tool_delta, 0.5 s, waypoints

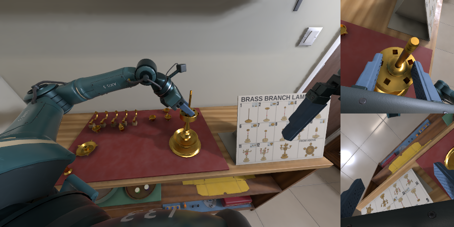R 260 143 110, 0 100 0, -90 0 44, 110. L 72 256 368, 68 72 13, 19 0 -98, 47. Base. Head 26 37. Camera 486, 0 60 80, 100 0 0

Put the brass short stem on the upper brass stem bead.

R500500500 L496501480 B500500500
